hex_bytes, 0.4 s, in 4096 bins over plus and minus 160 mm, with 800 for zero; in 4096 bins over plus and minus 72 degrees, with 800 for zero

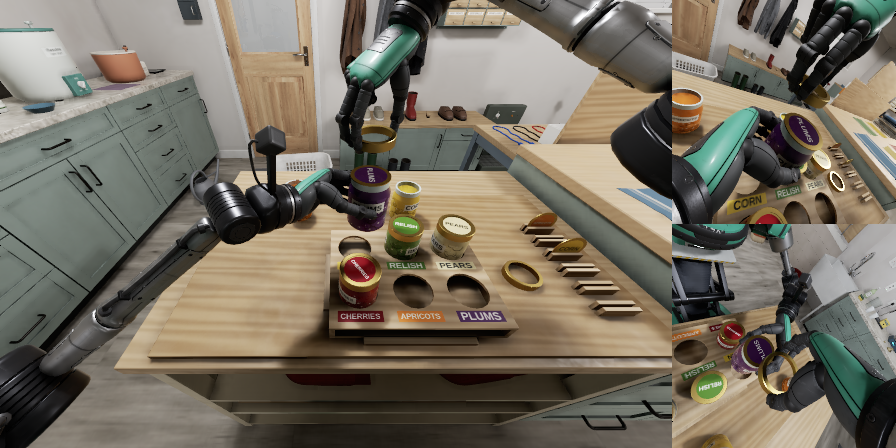R 65 137 379, 5 100 8, -85 8 -52, 66, tips 15 7 124, 24 87 125, 6 87 125, -10 43 55, -22 42 51. L 54 234 327, 93 37 1, 1 2 -100, 65, tips 15 -9 124, 20 -89 125, 4 -90 125, -13 -89 122, -28 -85 109. Base. Head 0 30. Camera 433, 0 67 75, 100 0 0

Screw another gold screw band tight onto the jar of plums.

9A096B8668007F4688776800800800800800800800800800800800800800800800800800800800800800790800800800800800800800800800800800800800800800800800800800800
